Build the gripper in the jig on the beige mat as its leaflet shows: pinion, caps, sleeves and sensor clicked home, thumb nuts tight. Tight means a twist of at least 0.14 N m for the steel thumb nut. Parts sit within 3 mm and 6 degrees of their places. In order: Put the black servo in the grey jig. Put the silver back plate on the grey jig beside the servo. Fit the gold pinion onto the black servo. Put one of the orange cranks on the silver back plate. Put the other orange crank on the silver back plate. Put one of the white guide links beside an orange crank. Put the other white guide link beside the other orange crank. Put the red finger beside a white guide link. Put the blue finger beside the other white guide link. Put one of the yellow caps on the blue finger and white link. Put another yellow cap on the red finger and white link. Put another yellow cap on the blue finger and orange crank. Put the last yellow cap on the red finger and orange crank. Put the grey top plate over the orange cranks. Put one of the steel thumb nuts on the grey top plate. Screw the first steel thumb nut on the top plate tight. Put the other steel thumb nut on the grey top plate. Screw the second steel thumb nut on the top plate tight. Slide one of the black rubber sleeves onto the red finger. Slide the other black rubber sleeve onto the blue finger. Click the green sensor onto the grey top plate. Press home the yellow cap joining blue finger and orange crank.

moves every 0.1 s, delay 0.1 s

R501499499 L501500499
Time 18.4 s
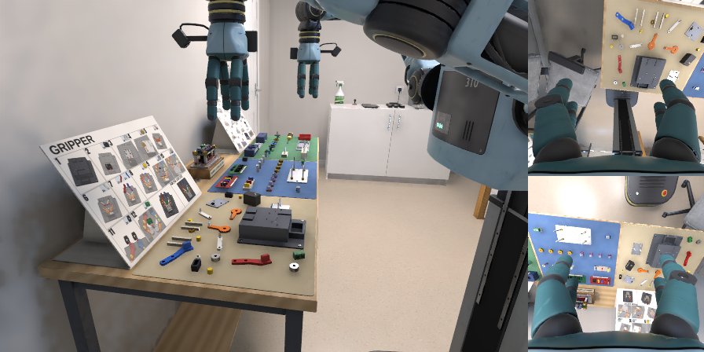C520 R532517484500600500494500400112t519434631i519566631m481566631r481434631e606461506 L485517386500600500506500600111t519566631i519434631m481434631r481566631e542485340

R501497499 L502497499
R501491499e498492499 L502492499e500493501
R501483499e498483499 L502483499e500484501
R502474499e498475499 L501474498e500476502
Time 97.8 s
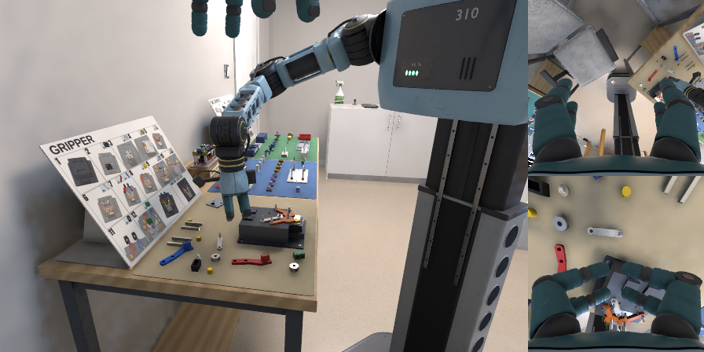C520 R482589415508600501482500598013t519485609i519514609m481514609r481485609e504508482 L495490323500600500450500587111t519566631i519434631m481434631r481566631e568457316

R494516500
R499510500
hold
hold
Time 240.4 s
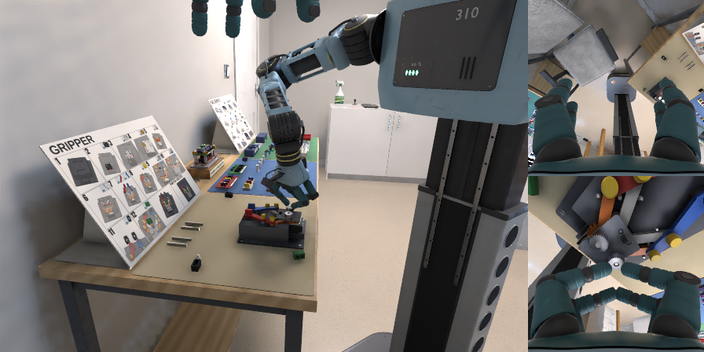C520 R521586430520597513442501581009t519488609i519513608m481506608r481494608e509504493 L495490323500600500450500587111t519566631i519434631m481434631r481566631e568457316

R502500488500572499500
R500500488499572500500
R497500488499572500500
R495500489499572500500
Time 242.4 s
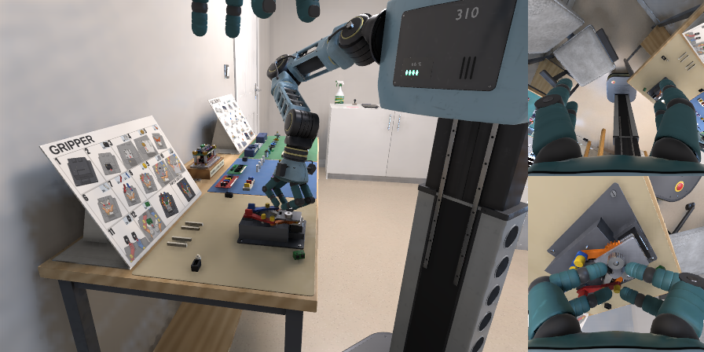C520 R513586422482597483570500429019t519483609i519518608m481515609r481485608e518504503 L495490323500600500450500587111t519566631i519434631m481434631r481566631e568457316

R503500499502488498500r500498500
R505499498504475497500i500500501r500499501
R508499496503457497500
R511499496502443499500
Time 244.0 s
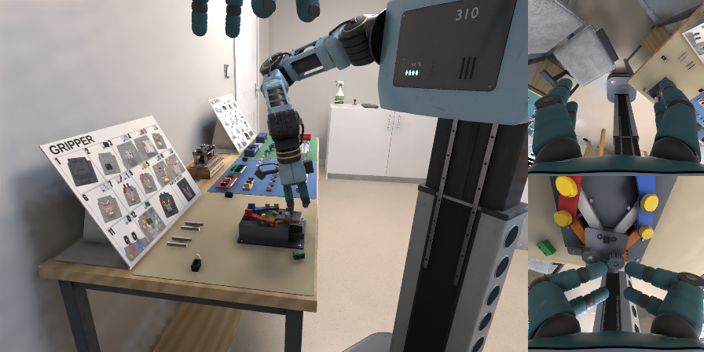C520 R522586427520598502489500599018t519483609i519517609m481517609r481483609e512503497 L495490323500600500450500587111t519566631i519434631m481434631r481566631e568457316

R494499509500430500500
R493500508500430500500
R491499506501431500500e492499489
R490500504501431500500e492498490
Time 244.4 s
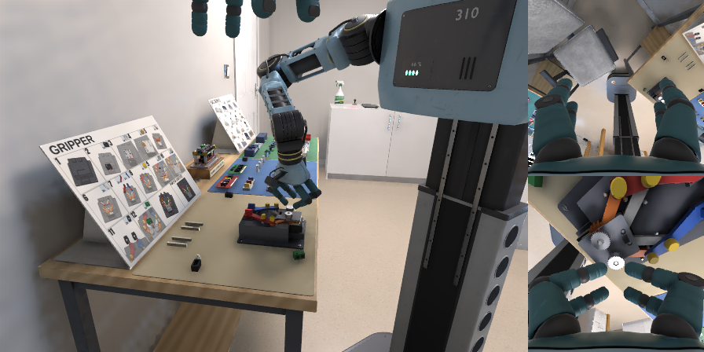C520 R520586431511598517414500551018t519483609i519517609m481517609r481483609e509504493 L495490323500600500450500587111t519566631i519434631m481434631r481566631e568457316

R489499501501431500500e493496492
R489499499500430500500
R490499496500430500500
R491499494500430500500
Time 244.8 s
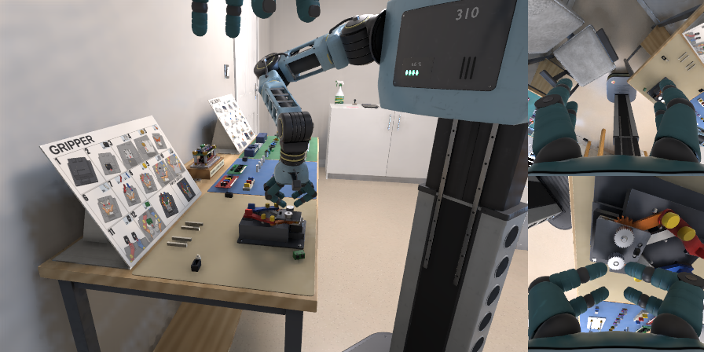C520 R515586432495598520404500472018t519483609i519517609m481517609r481483609e507503491 L495490323500600500450500587111t519566631i519434631m481434631r481566631e568457316

R492499493500431501500
R494499492500432501500t500505501i500495500m500496501r500505500
R496500492500442501500
R498501492501455500500t500505500i500495500m500495500r500505500
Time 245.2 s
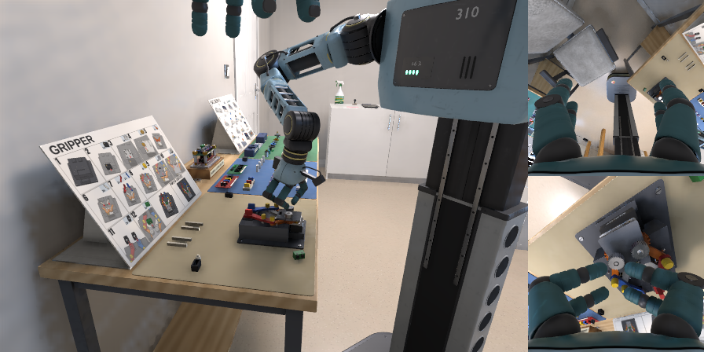C520 R512586429482598509454500411014t519485609i519515609m481516609r481485609e508501493 L495490323500600500450500587111t519566631i519434631m481434631r481566631e568457316

R500501495500473500500t500501499i500499499m500499499r500501499
R501501497500487500500t500502498i500496497m500496497r500504497
Rt500505496i500493494m500493495r500507494
R501500500500501500500t500507495i500489492m500490493r500510493
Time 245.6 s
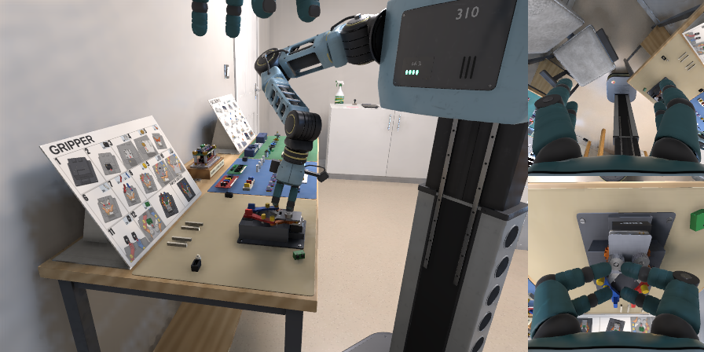C520 R511586427480598503485500401009t519488609i519513609m481512608r481489608e508500494 L495490323500600500450500587111t519566631i519434631m481434631r481566631e568457316

R502500502500512500500
R503500504500526500500t500508495i500488492m500495497
R505500507500545500500i500489493m500497499r500503499
R507500509500559500500t500507496e496505493
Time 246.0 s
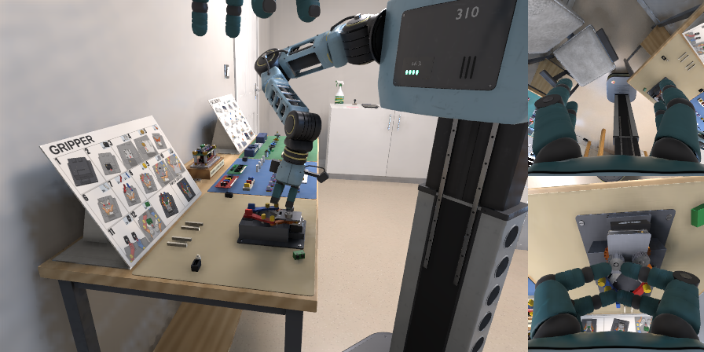C520 R512586428481598505474500404009t519488609i519513609m481506604r481495604e508501493 L495490323500600500450500587111t519566631i519434631m481434631r481566631e568457316

R509500509500569500500i500490494m500498500r500502500
R511500508501573500500t500506497i500491495m500499500r500501500
R513500505501574500500t500505497i500492495
R513500503501574500500m500500499r500499500
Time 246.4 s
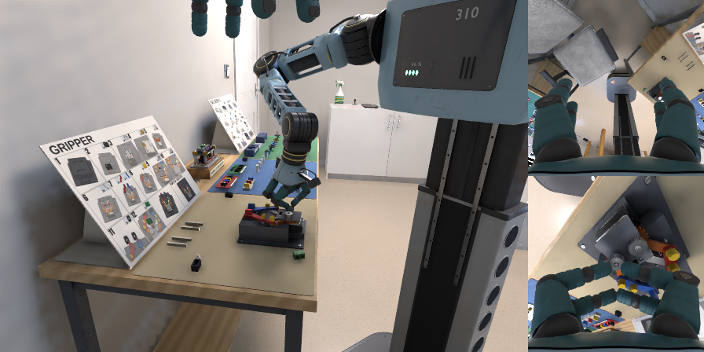C520 R515586431492598518410500456009t519488609i519513609m481507606r481494605e507503491 L495490323500600500450500587111t519566631i519434631m481434631r481566631e568457316

R514500500500573501500t500504497i500493496m500501500
R513500498500573501500i500494497m500501501r500499501
R513500495500573500500t500503498m500501501
R511500493500574500500
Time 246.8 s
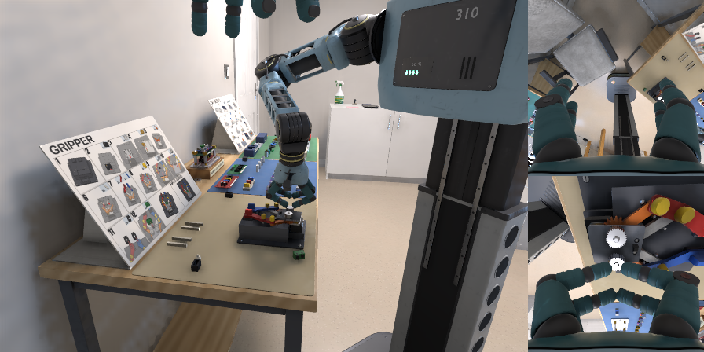C520 R519586431508598519408500540009t519488609i519513609m481508606r481493606e509505493 L495490323500600500450500587111t519566631i519434631m481434631r481566631e568457316

R510500491500574500500
R508500490500573500500e506495510
R505500489500573500500
R503500488500573500500
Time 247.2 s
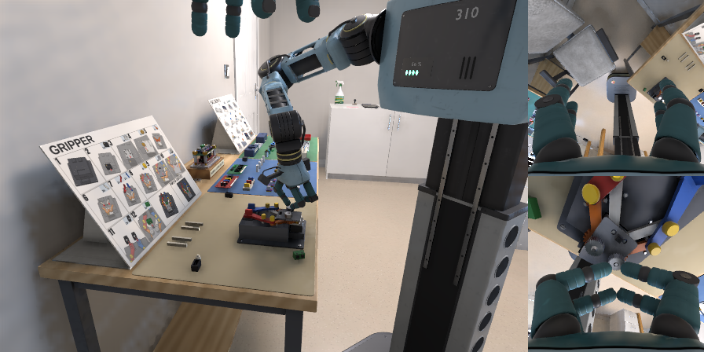C520 R522586429519598508461500592009t519488609i519513609m481508607r481493607e511505495 L495490323500600500450500587111t519566631i519434631m481434631r481566631e568457316

R500500488500574500500
R497500488499574500500
R495500490499573500500
R493500491499573500500
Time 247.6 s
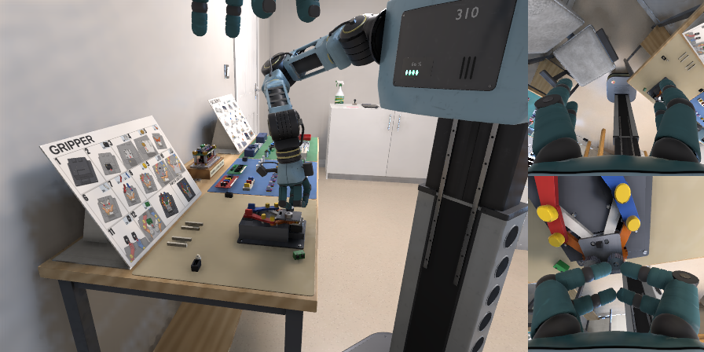C520 R522586424518598491545499589009t519488609i519513609m481508607r481493607e514503499 L495490323500600500450500587111t519566631i519434631m481434631r481566631e568457316

R491500494500573500500
R490500496500573501500
R489500499500574501500t500505497i500494496m500499499r500501499
R489500501500574501500
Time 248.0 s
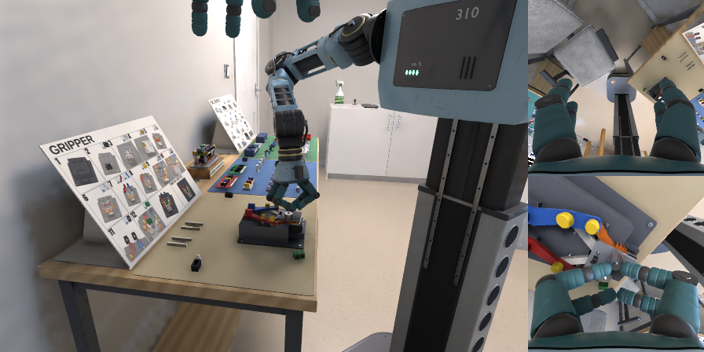C520 R518586421505598481597499524009t519487609i519512609m481508607r481493607e516502502 L495490323500600500450500587111t519566631i519434631m481434631r481566631e568457316

R490500504499574501500e500506498
R491500506499571501500
R493500506499561501500
R496500506500548500500t500503498i500496497
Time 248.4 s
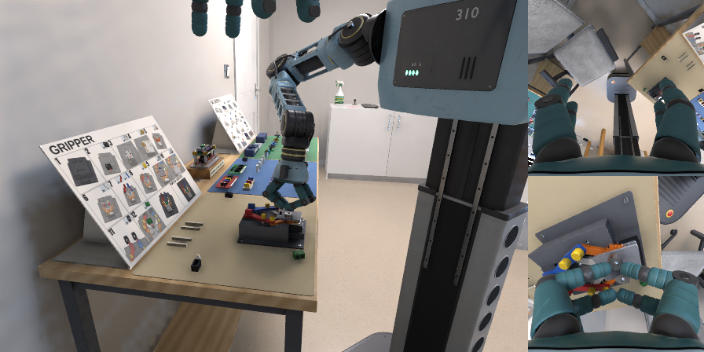C520 R513586422487598485576500435009t519488609i519512609m481508606r481493606e517505502 L495490323500600500450500587111t519566631i519434631m481434631r481566631e568457316

R498499504500529500500t500501499i500498499
R500499502500514501500t500499500i500501500m500501500r500499500
Rt500496500i500503500m500503500r500497500
Rt500494500i500505500m500505500r500495500
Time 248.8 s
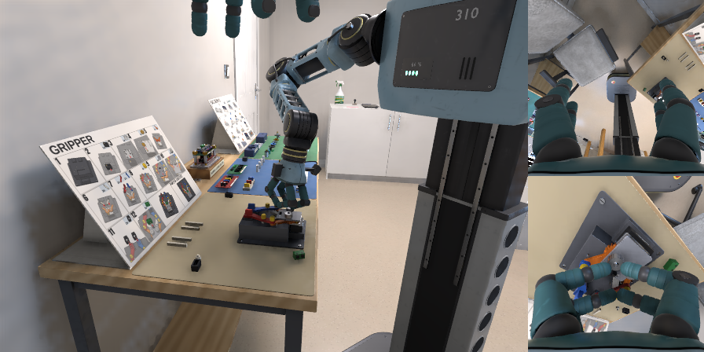C520 R512586424482598490549500413010t519487609i519513609m481508606r481493606e517507501 L495490323500600500450500587111t519566631i519434631m481434631r481566631e568457316

R501499500500500500500t500496500m500506501r500493501
Rm500506502r500493502
hold
R501499499500498500500m500503502r500496502
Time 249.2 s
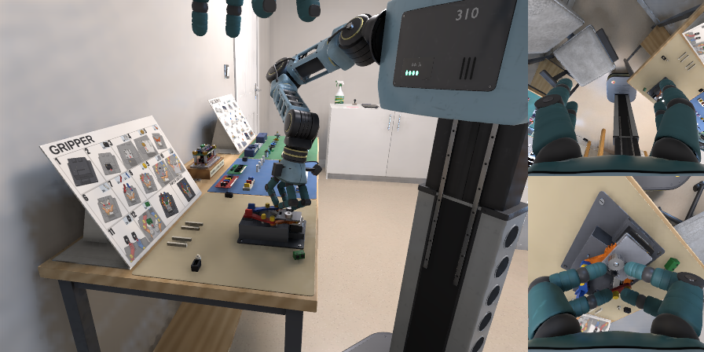C520 R512586424482598490549500413019t519482609i519517609m481514607r481487607e517507501 L495490323500600500450500587111t519566631i519434631m481434631r481566631e568457316

R502499498500488500500
R504499496500474500500
R507499495500456500500m500501501
R509499494500441500500
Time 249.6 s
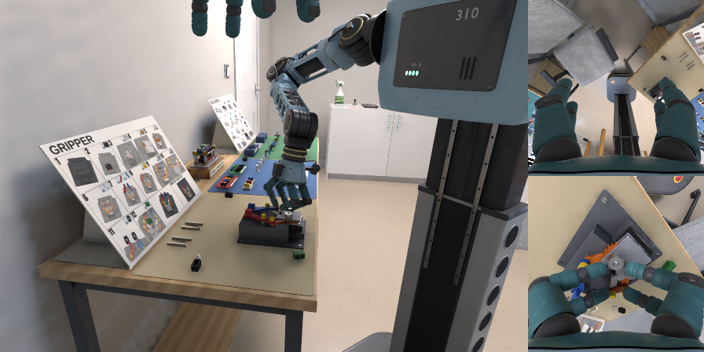C520 R513586423484598487563500423019t519482609i519518609m481516609r481483609e517505502 L495490323500600500450500587111t519566631i519434631m481434631r481566631e568457316

R511499494500432500500
R512499495500428500500
R513500498500427500500
R513499501500427500500
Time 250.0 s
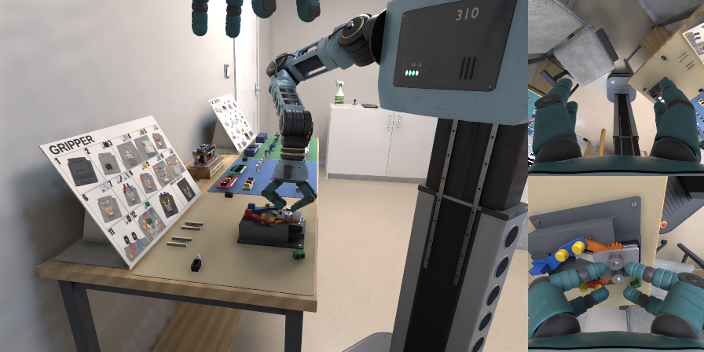C520 R516586421496598481598500479019t519482609i519518609m481517609r481483609e517503503 L495490323500600500450500587111t519566631i519434631m481434631r481566631e568457316

R513499504500427500500e493497494
R512499506500427500500e491499491
R510499508500427500500
R508500510500427500500
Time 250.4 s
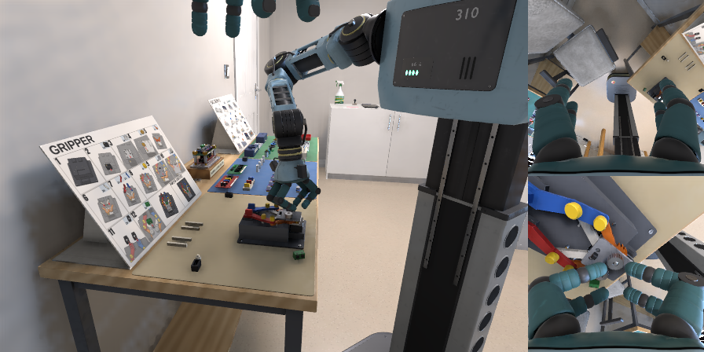C520 R521586423514598486573500569019t519482609i519518609m481517609r481483609e514502501 L495490323500600500450500587111t519566631i519434631m481434631r481566631e568457316

R506499511500427500500
R504500512500427500500
R501499512501427500500
R498500511501427500500
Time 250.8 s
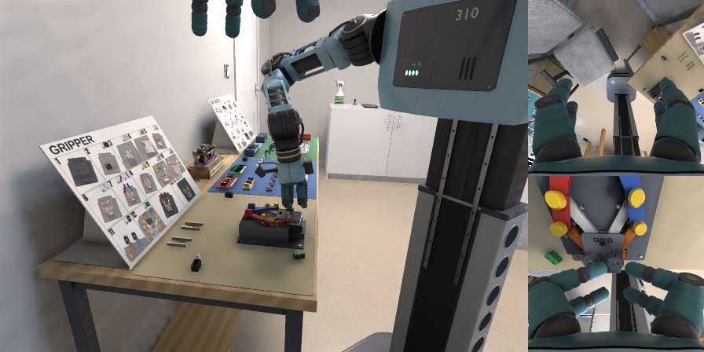C520 R522586427520598501496500600019t519482609i519518609m481517609r481483609e512504497 L495490323500600500450500587111t519566631i519434631m481434631r481566631e568457316

R495499510501427500500e489502485
R493500509501427500500
R492499507500427500500
R491499506501427500500
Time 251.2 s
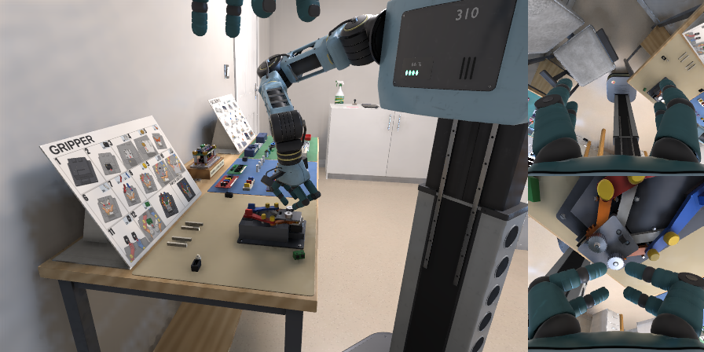C520 R520586431512598516421500562019t519482609i519518609m481517609r481483609e509504493 L495490323500600500450500587111t519566631i519434631m481434631r481566631e568457316

R490499503501427500500
R489499500501427500500
R489499497500427500500
R490499495500427500500
